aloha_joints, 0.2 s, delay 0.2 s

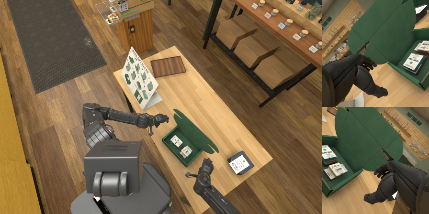R joints 75 60 -124 133 -2 -59 97, 393 -175 184, 13 3 -99, 96 23 14, 57, tips 13 4 104, 18 74 105, 3 74 105, -11 75 102, -23 76 91. L joints 5 58 -42 131 10 -56 50, 402 185 183, 14 -4 -99, -95 28 -14, 64, tips 13 -1 104, 18 -77 105, 3 -77 105, -10 -78 102, -23 -78 90. Torso joints 911. Base. Camera 119 -78 1219, 31 31 -90, 73 -69 1
[0.083, 1.005, -0.725, 2.289, 0.179, -0.972, 0.871, 0.79, 0.013, -0.001, 0.104, 0.018, -0.077, 0.105, 0.003, -0.077, 0.105, -0.010, -0.078, 0.102, -0.023, -0.078, 0.090, 1.314, 1.055, -2.163, 2.323, -0.039, -1.027, 1.698, 0.71, 0.013, 0.004, 0.104, 0.018, 0.074, 0.105, 0.003, 0.074, 0.105, -0.011, 0.075, 0.102, -0.023, 0.076, 0.091, 0.911, 0.000, 0.000, 0.000]

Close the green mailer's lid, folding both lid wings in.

[-0.117, 1.005, -0.500, 2.155, 0.182, -0.573, 1.181, 0.45, 0.013, -0.016, 0.105, 0.018, -0.064, 0.105, 0.003, -0.062, 0.105, -0.010, -0.063, 0.102, -0.023, -0.065, 0.092, 1.103, 1.204, -1.989, 2.199, -0.402, -0.745, 2.224, 0.54, 0.013, 0.017, 0.104, 0.017, 0.067, 0.105, 0.003, 0.068, 0.105, -0.011, 0.065, 0.102, -0.023, 0.066, 0.092, 0.911, 0.000, 0.000, 0.000]
